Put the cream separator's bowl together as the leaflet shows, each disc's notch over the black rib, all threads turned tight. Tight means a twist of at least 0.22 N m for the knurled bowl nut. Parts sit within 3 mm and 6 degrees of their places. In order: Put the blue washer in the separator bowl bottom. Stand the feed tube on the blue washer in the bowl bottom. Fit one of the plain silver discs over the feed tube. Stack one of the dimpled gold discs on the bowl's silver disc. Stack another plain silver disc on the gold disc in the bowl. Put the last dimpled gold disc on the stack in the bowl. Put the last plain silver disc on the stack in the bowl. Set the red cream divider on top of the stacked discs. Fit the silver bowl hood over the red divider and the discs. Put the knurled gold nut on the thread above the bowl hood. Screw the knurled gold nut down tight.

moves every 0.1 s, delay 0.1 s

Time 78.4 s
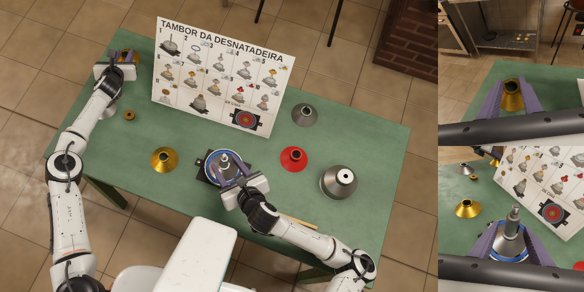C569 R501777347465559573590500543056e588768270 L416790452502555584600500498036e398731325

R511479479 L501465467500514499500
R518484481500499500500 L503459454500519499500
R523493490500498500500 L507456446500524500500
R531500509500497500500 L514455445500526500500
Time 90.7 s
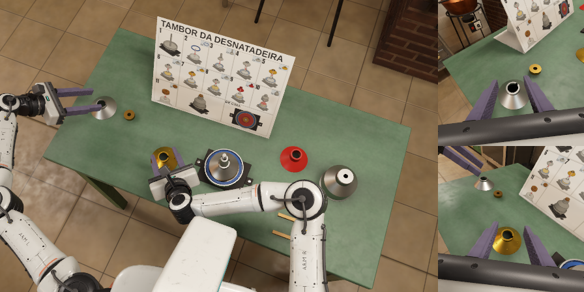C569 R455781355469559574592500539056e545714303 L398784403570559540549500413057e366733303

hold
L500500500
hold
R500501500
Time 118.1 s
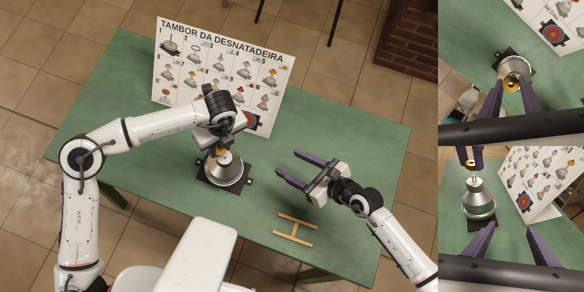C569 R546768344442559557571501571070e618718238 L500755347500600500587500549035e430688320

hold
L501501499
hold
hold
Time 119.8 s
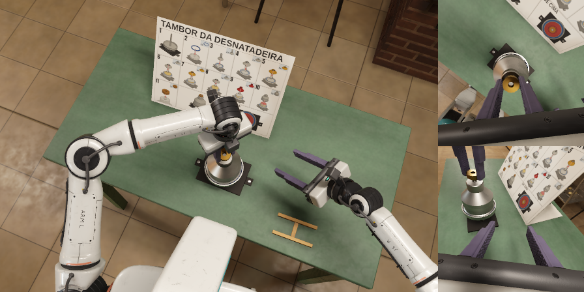C569 R546768344442559557571500571070e618718238 L501760346500600500587500549035e431690321

hold
hold
L500502500501508500500
L500502500501518500500
L500502500500535500500
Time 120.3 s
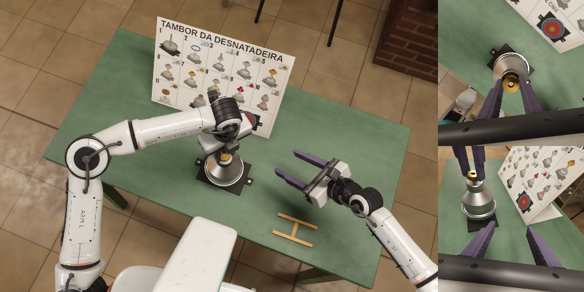C569 R546768344442559557571500571070e618718238 L501760346500600501591500542035e430690321

L500502500499551501500
L499502500500558501500e499508504
L499502500500560500500
L499502500500560501500
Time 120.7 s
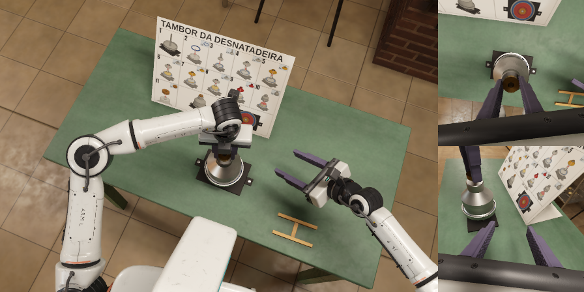C569 R546768344442559557571500571070e618718238 L502760346500600501595500470035e430694323

L499502500500560501500
L498502500500560501500
L498502501500560501500
L498502501500560501500
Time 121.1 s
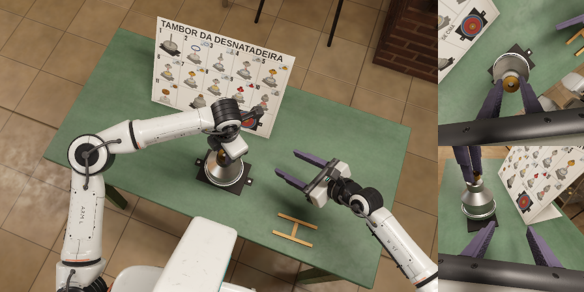C569 R546768344442559557571501571070e618718238 L502760346500600500537500407035e429699325

L498502501500560501500e500506502
L498502501500560501500
L498502502501560501500
L498502502501560501500
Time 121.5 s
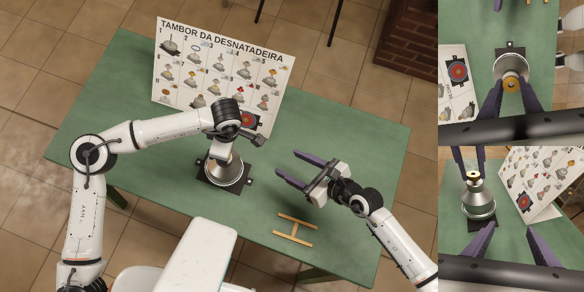C569 R546768344442559557571500571070e618718238 L502760346500600500451500413035e430701326

L498502502501560501500
L498502502500560501500
L498502502500560501500
L499502503501560501500
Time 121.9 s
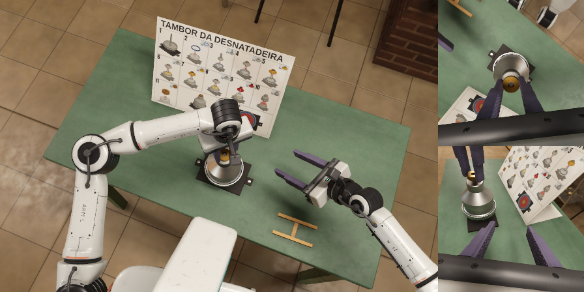C569 R546768344442559557571500571070e618718238 L502761346500600500401500483035e430705327

L499502503501560501500
L499502503500560500500e500504501
L499502502500557500500
L500502502501543500500
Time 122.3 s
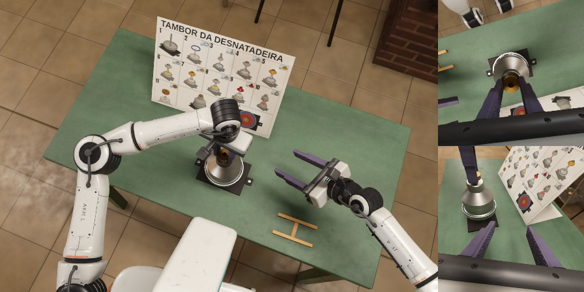C569 R546768344442559557571500571070e618718238 L501761346500600500425500566035e430707327

L500502502501526500510
L500502502501512500500
hold
L500501501500501500500
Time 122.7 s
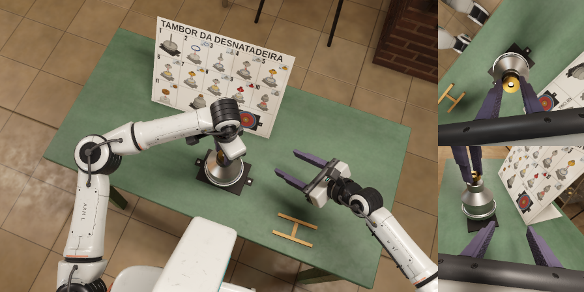C569 R546768344442559557571500571070e618718238 L501761346500600500451500587045e430708328

L500500500500498500500
L500500500500487500500
L500500500500473500500
L500499500500457500500
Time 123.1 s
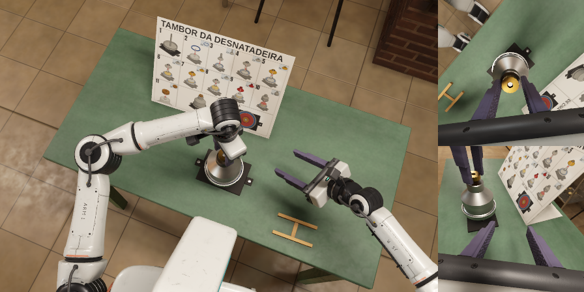C569 R546768344442559557571500571070e618718238 L501761346500600500440500580045e430707327

L500500500500446500500
L500500500500442500500e500492498
L500500500500441500500
L500499500500441500500
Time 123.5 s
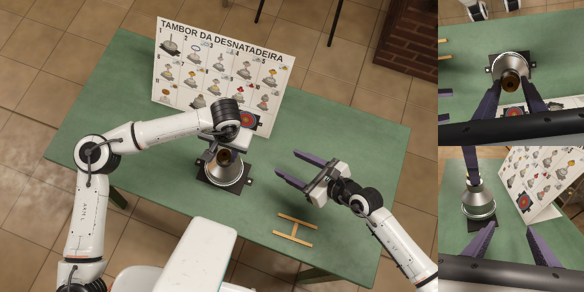C569 R546768344442559557571501571070e618718238 L501761347500600500401500513045e430704327

L500500500500441500500
L500500500501440500500
L500500499500440499500
L501500499500441499500
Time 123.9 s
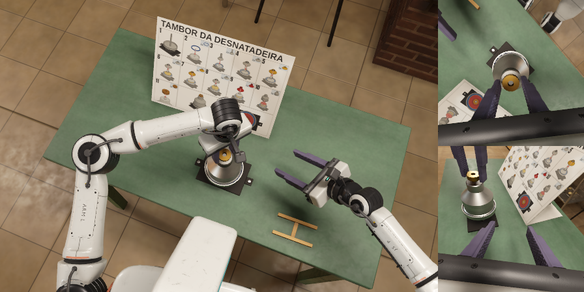C569 R546768344442559557571500571070e618718238 L501761346499600501428500431045e430702326

L500500501500441500500e500491497
L500500500500440500500
L500500500500440499500
R500500500 L500500500500441500500
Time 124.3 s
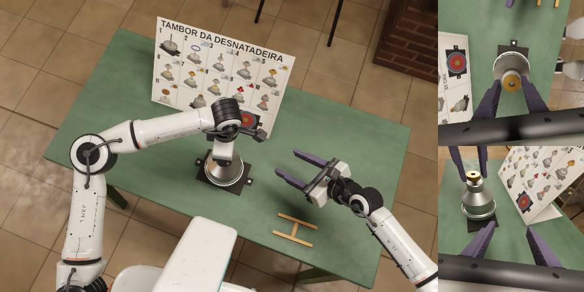C569 R546768344442559557571500571070e618718238 L501761346500600500509500400045e429699325

L500500500500441500500
L501500499501441500500e499489495
L499500500501441500500
L500500500500441500500
